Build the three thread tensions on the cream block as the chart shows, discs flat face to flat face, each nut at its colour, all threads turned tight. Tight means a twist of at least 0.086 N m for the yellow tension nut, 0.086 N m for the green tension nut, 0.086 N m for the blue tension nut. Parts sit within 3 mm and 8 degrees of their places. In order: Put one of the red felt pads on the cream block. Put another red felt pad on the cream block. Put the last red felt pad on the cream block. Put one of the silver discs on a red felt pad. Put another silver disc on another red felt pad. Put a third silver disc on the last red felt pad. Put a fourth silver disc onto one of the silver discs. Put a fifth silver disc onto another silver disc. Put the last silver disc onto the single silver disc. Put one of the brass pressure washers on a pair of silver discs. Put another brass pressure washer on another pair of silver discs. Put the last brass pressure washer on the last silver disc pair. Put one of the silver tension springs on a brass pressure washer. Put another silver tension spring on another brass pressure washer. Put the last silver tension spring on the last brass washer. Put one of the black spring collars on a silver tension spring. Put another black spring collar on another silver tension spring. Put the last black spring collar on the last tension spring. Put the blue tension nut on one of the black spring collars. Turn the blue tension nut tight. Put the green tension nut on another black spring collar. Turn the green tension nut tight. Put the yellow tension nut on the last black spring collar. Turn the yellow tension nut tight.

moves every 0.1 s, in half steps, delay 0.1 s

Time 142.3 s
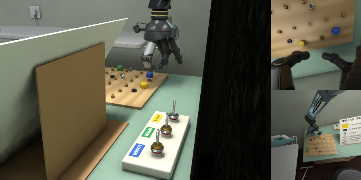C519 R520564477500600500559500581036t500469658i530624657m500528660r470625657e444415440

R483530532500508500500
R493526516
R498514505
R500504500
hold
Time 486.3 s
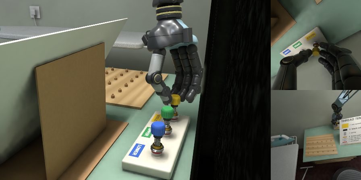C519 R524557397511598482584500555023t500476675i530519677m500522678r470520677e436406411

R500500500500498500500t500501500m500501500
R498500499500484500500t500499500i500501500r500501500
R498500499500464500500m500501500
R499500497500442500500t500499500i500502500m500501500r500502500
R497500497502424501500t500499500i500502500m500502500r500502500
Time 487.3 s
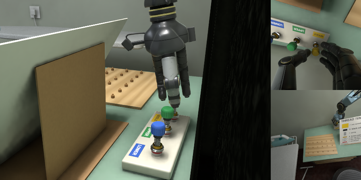C519 R523557397520598497513501599033t500471676i530524677m500527679r470525677e428407388

R500500496503420499500
R500500496502424501500i500502500r500501500
R502502496502432501500
R501502498502458501500i500501500
R498500499500484500500
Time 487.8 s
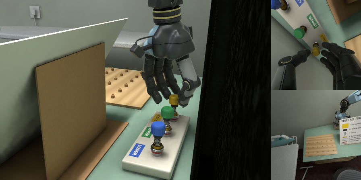C519 R523557397516598512442500581034t500471676i530527678m500528679r470527678e423419364

R499500502
hold
hold
hold
Rt500503500i500497500m500496499r500497500
R500500500500502500500t500505500i500495500m500494499r500495500
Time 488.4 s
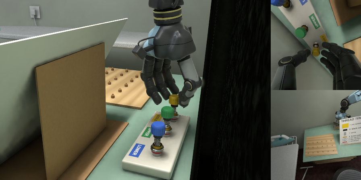C519 R523557397516598512440500580034t500471676i530527678m500528679r470527678e422420362

R500500500500504500500m500494500
Rt500505500i500495500m500495500r500495500
R500498500500504500500t500505500i500495500m500501500r500495500
R500500500501508498500t500501500i500500499m500499500r500500499
R500500500501526498500t500503499i500500499m500497499r500500499
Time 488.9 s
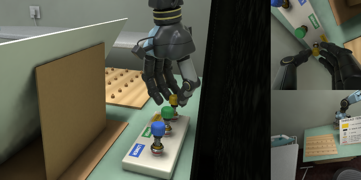C519 R523557397516598512441500581024t500475676i530522678m500523678r470521678e423420363

R499500502500546500500t500504498m500495499
R498498504500564500500t500505498i500498500m500494499r500498500
R500498504500574500500
R500498504498580499500
R500498504498582499500
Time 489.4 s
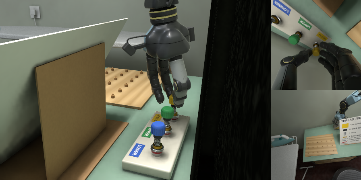C519 R523558397520598504483499598023t500477676i530520677m500523679r470519677e425412376

R500498504498582499500t500505499m500494498
R500498504500584500500
R501498503499586502500
R501498503497582501500
R501500503497574501500
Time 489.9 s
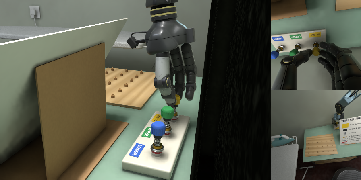C519 R523557397517598489556499583022t500477676i530519677m500523679r470519677e432405400

R501500503498556499500
R501500503
R499500502499506502500
hold
R499500502500500500500
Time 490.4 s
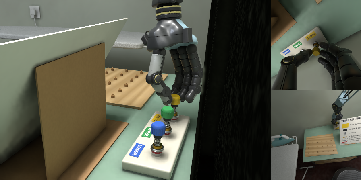C519 R524557397511598483584500555023t500477676i530519677m500523678r470519677e436406411

hold
hold
R502500501500498500500t500503499m500497499
R502500501500494500500t500500501m500499500
R500500500500474500500t500499500i500501500m500501500r500501500
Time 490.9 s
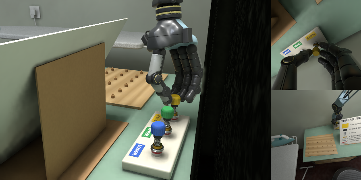C519 R524557397512598483583500555023t500477676i530519677m500523678r470519677e436406412

R498500499500452500500
R497500497500432500500t500500499i500502500m500502500r500502500e478498431
R497500497500418500500t500499499i500502500m500502500r500502500
R498500495502414501500t500495500i500505500m500505500r500506500
R500500496502418501500t500495500i500506501m500503500r500506501
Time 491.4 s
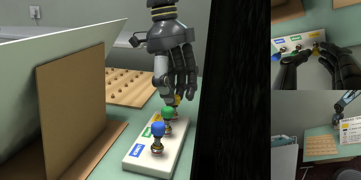C519 R523557397518598489549501587027t500474676i530521677m500525679r470520677e432405399

R500500496502420501500r500505501
R500502496502420501500t500499500
R500502496502420501500i500502500r500502500
R500502496502422501500
R499500497502426501500
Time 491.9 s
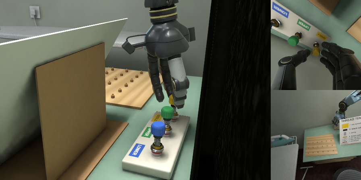C519 R523557397520598504476501597034t500470676i530527678m500528679r470527678e425412374

R501500498503442499500
R501502498503470499500
hold
R499500502
hold
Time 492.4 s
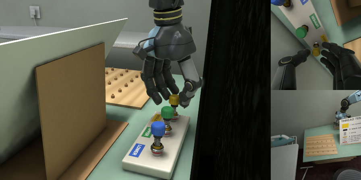C519 R523557396516598513439500579034t500470676i530527678m500528679r470527678e422421361

Rt500504499i500497500m500495499r500497500
R499500502500502500500t500507499i500494500m500492499r500494500
R500500504500504500500t500510500i500491500m500489500r500491500
R501500503500504500500t500511500i500489500m500490500r500489500
R500500500500504500500t500505498i500499499m500498499r500499499
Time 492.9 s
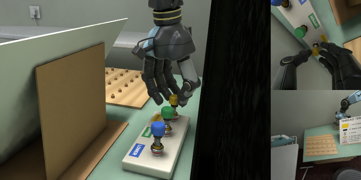C519 R523557397517598513441500580023t500475676i530521678m500522679r470521678e422420362

Rt500512494i500498498m500493496r500498498
R501500503500504500500t500519490i500495496m500488494r500495496
hold
R499498502498508499500t500519492i500494498m500485495r500494498
R499498502498518499500m500484495
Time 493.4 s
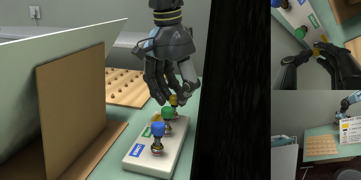C519 R524558396517598512443500582021t500479674i530513674m500523678r470513674e423420363

R498496504500528500500t500518493i500498500r500498500
R498496504500536500500
R498496504500540500500
R498496504498540499500i500499500m500482494r500499500
R498496504498540499500
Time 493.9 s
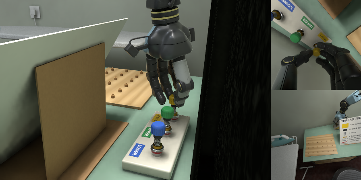C519 R524558396519598507469500595021t500479675i530511674m500524678r470511674e424415370

R498496504500540500500
R498496504500540500500
R498496504498542499500
R500496504498538499500
R500496504498526499500
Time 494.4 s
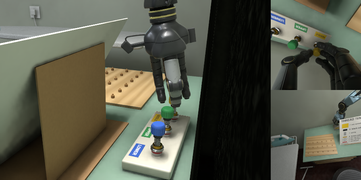C519 R523558396520598499505500600021t500480675i530510674m500524678r470510674e427409382

R499496502500518500500
R499496502500514500500
R500500500500496500500
hold
hold
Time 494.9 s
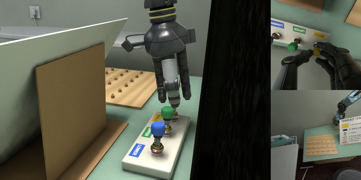C519 R523558396520598498512500599020t500480675i530510674m500524678r470510674e428408386

Rt500517493i500499500m500480494r500499500
R499498502
R499498502500502500500
R499498502498508499500
R499498502498512499500
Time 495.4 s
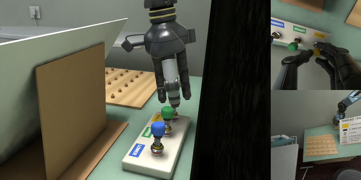C519 R523558396520598498513500599020t500480675i530509674m500524679r470509674e428408386

R498498504500514500500
R499500502500514500500
R499500502500510500500
R500498500500498500500m500479493
R500500500
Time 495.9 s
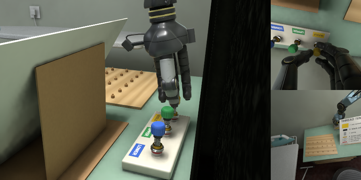C519 R523558396520598496521500598020t500480675i530509674m500524679r470509674e429407389

hold
hold
hold
R499498502t500512495m500485495
Rt500503499m500495499
R499496502t500499500m500501500
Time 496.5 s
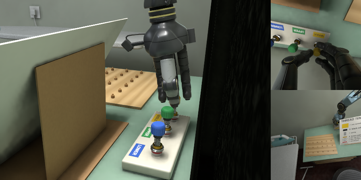C519 R523558396520598496519500598021t500480675i530509674m500524679r470509674e429407388

R500494500i500501500r500501500
R500482500500498500500t500500499i500502500m500501500r500502500
R499468502499494502500t500500499
R500458509500482504500t500498499i500504500m500503499r500504500
R503458517501468507500t500493500i500512502m500506499r500512502
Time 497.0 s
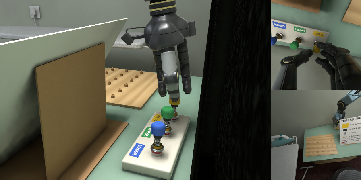C519 R523553397519598497516500599024t500478675i530511674m500526679r470511674e427405388

R506464525500458509500t500489501i500517503m500508499r500517503
R506468536500454509500t500487501i500519503m500509500r500519503
R509474543501458507500t500486501i500517502m500510500r500517502
R509478548499466506500t500488500i500514501m500509500r500514501
R511478558500480504500t500492500m500505500
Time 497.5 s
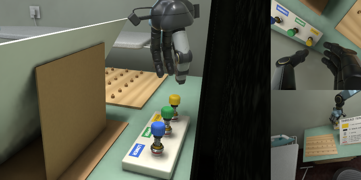C519 R525544406513599503479500598052t500463676i530534677m500538678r470534677e425406382

R510478570
R510480566m500499500
R508482556500500500500
R506488540
R506492527
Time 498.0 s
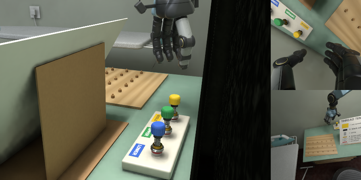C519 R527539421511599503473500596060t500458675i530540678m500541678r470540678e427405389

R502496514
hold
hold
hold
hold
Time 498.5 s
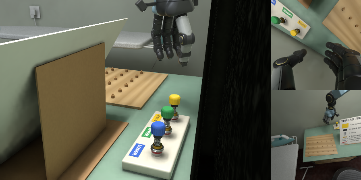C519 R527538424511599504473500596059t500457675i530540678m500540678r470540678e428405391

hold
hold
hold
hold
hold
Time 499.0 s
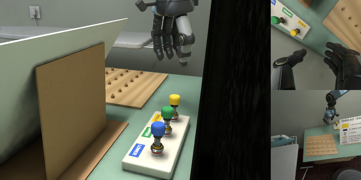C519 R527538424511599504473500596059t500457675i530540678m500540678r470540678e428405391

done
